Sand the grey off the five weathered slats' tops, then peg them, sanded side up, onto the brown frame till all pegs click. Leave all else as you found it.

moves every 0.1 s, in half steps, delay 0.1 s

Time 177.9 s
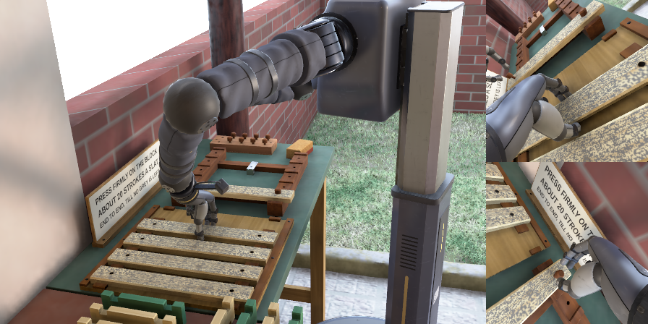C523 R446654597500600500402500480023t515528624i524566625m506567625r490541561l478541555e536611649 L466672543500600500471500404048t515486625i524423625m507423626r490459566l478461560e474569467

R476502497e477472496 Lt500492499i499504499m500504499r500500499l501500499
R493508499r500500502l501499504e490486502 Lt501483498i499508499m500508498r500500497l501500497
R502516501r500500502l500500502e493488508 L500496500t502476495i499512498m500512496
R502526501r500500502e495488509 L501488498t502478496i499512498r500500497
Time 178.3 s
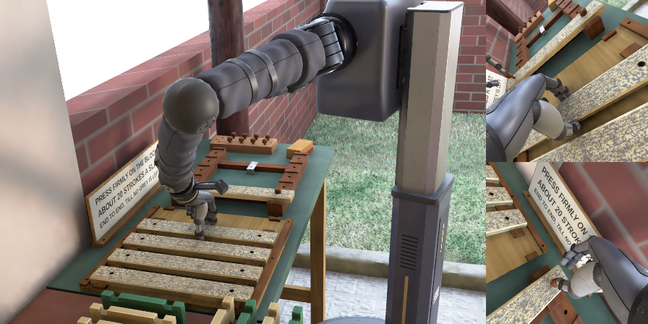C523 R442655596500600500402500480023t515528624i524566625m506566625r490541563l479539559e531605649 L466672542500600500471500404045t515484624i523423625m507423625r490459564l479461558e474568467

R503534500r500500502e495490506 L500474500t502477495i499514498m499514497r500500497l501500497
R506546502e497494503 L500462500m499513497
R505548504e499496502 L500454500t501477495r500500497
R506552505e503506497 L499450502r500499497l500500498
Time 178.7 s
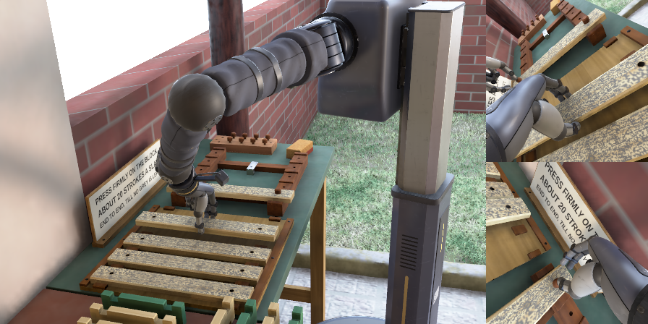C523 R443659596499600500402499480022t514529623i524566625m506566625r490541565l478539559e530602650 L467665542499600500471500404045t515484624i524424626m506424625r490460561l479461555e476566464

R505554507 L495456503
Rt503496503 L492466503
Rt503494503 L490484502r500499498l500499498
hold
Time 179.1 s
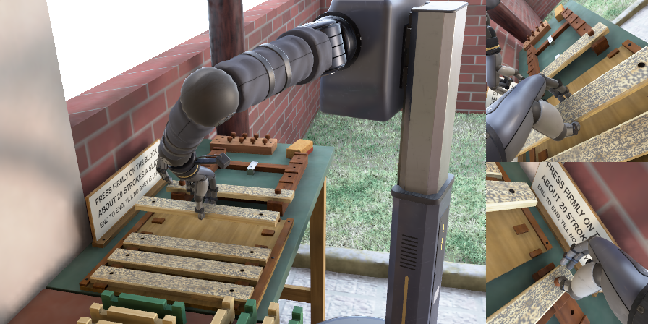C523 R443659595499600500402499480020t513531622i524566625m506566625r490541565l478539559e529600651 L468656542499600500471500404045t515484624i524424626m506424625r490459558l479461553e481564461

Rt504493503
Lr499499499l500499499
Rt505492504
Rt505492504
Rt505491504 L489502501
Rt506491503 L486504501
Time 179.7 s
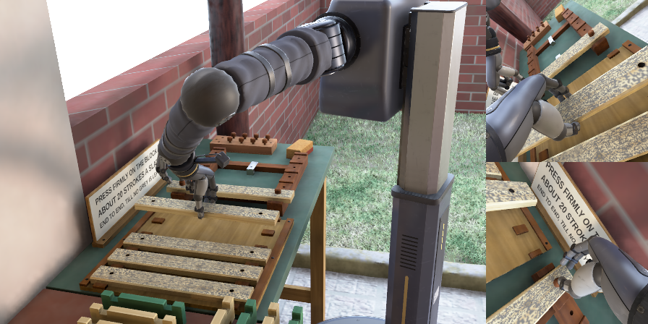C523 R443659596500600500402500480020t514531624i524566625m506566625r490541565l478539559e528600651 L467656542499600500471500404045t515484624i524424626m506424625r490457556l478459551e481564460

R505556507t506490503 L486504504
L489504504
Rt506489502
hold
